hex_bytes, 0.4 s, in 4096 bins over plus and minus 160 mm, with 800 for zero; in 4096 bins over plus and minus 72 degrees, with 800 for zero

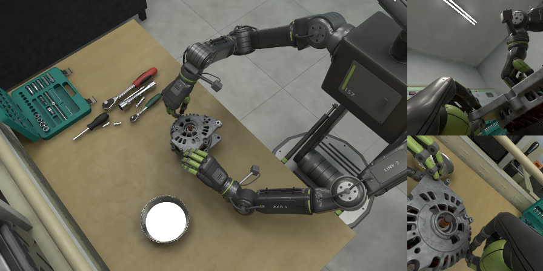R -90 1101 677, -1 100 1, -76 0 -65, 0, tips 15 36 124, 16 56 126, 6 44 69, -10 41 61, -22 40 56. L -51 1091 517, -77 31 56, 26 95 -16, 9, tips 16 -34 123, 21 -58 125, 3 -59 124, -12 -54 121, -28 -56 109. Camera 1968, -1 88 47, 100 1 0

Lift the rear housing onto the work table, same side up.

7F18057FF7FF80278EFFF80E7F880D8008008008008008008008008008078157E97FF8017FE800800800FF0800800800800800800800800800800800800800800800
